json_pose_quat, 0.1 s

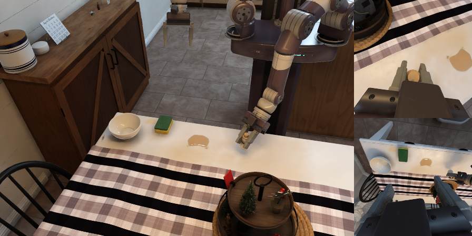R 230 -424 1132, 37 3 -93, -28 96 -8, 94. L 468 -104 839, 56 -40 -72, -59 -81 -1, 29. Camera 1345 -63 1729, -71 -25 -65, -28 96 -7
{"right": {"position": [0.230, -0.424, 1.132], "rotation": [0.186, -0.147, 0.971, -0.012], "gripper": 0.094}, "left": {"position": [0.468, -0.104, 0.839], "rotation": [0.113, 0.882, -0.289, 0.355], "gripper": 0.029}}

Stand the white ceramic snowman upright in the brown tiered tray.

{"right": {"position": [0.230, -0.424, 1.133], "rotation": [0.187, -0.147, 0.971, -0.013]}, "left": {"position": [0.490, -0.097, 0.885], "rotation": [0.107, 0.887, -0.274, 0.356], "gripper": 0.019}}
